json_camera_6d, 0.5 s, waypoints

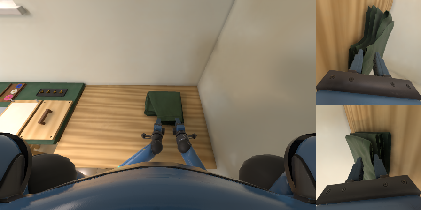R 141 122 803, -2 -48 88, 1 88 48, 30. L 6 124 801, 8 -47 88, 4 -88 -48, 30. Base. Head 0 57. Camera 1641, 0 -54 -84
{"right": {"position": [0.141, 0.122, 0.803], "rotation": [1.000, -0.023, 0.012, 0.014, 0.879, 0.477], "gripper": 0.030}, "left": {"position": [0.006, 0.124, 0.801], "rotation": [-0.996, -0.070, 0.050, 0.037, -0.878, -0.478], "gripper": 0.030}, "base": [0.000, 0.000, 0.000], "head": [0.002, 1.001]}

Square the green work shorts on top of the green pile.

{"right": {"position": [0.149, 0.142, 0.785], "rotation": [1.000, -0.023, 0.012, 0.015, 0.879, 0.477], "gripper": 0.052}, "left": {"position": [0.006, 0.143, 0.782], "rotation": [-0.996, -0.071, 0.049, 0.039, -0.877, -0.479], "gripper": 0.052}, "base": [0.000, 0.000, 0.000], "head": [0.003, 1.001]}
